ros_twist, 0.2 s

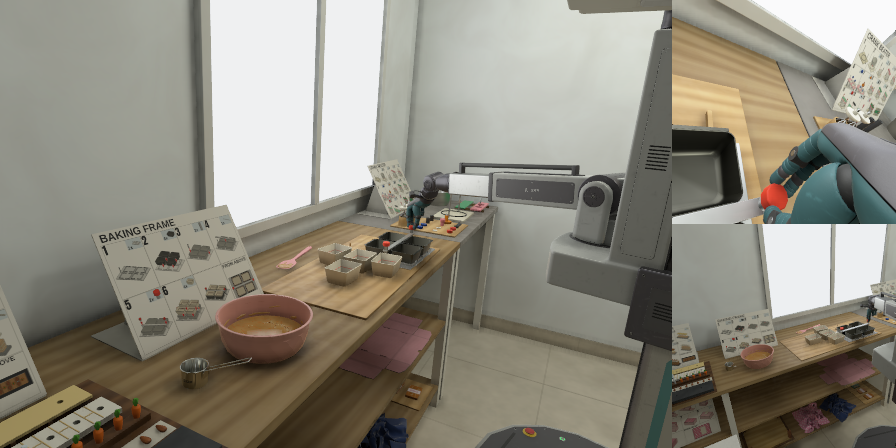R 773 -179 96, 0 2 -100, 87 -49 -1, 17, tips 15 31 121, 24 64 123, 7 62 123, -8 28 65, -17 31 57. Base. Camera -222 1418 570, 64 -72 -25, -74 -67 4

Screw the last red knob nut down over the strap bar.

twist: {linear: {x: -0.003, y: -0.001, z: 0.000}, angular: {x: -0.01, y: 0.02, z: -1.87}}
gripper: {position: 0.002}
thumb: {thumb_x: 0.000, thumb_y: 0.000, thumb_z: 0.000}
index: {index_x: 0.000, index_y: 0.000, index_z: 0.000}
middle: {middle_x: 0.000, middle_y: 0.000, middle_z: 0.000}
ring: {ring_x: 0.000, ring_y: 0.000, ring_z: 0.000}
little: {little_x: 0.000, little_y: 0.000, little_z: 0.000}
cmd_vel: {linear: {x: 0.000, y: 0.000}, angular: {z: 0.00}}
